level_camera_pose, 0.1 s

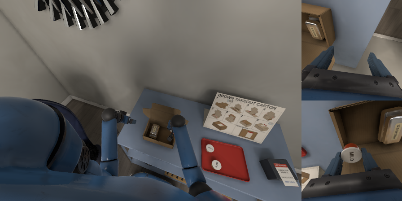R 163 786 353, 8 97 23, -95 0 32, 53. L -159 738 401, 27 90 35, -92 13 37, 94. Base. Head 20 52. Camera 1701, 0 79 61, 100 0 0
R541696338508597523405500532053 L460685350527590535408513537094 B500500500 E500500

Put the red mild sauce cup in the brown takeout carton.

R533697342508597523405500532049
